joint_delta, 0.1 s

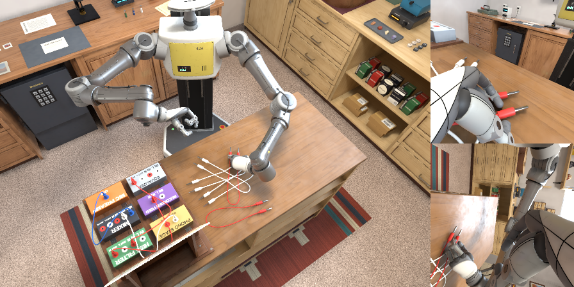R joints 72 59 -50 119 124 -46 -98, 557 -8 241, 48 67 -56, -81 58 0, 12, tips 16 31 123, 18 71 124, 6 47 80, -11 44 71. L joints 61 43 -54 69 125 -103 -44, 556 207 4, -66 10 -74, 15 99 0, 13, tips 16 -30 123, 18 -71 124, 7 -47 80, -11 -43 71. Torso joints 677. Base. Camera 1325 20 1288, -55 5 -83, 6 100 2

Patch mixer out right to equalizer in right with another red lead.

R500500500500500500500499t500500500i500500500m500500500r500500500 L503498485489504505486501t500500500i500501500m500500500r500500500 B500500500
